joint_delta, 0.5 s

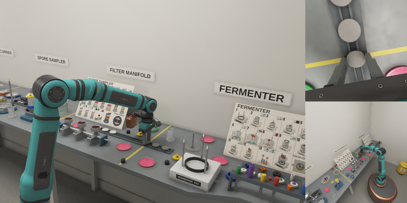R joints -1 7 105 0 67 -111, 708 8 27, 0 0 -100, -93 -37 0, 42. Base. Camera -167 -1050 745, 62 72 -33, 76 -64 3

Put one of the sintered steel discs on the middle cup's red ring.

R435434494500571565498 B500500500
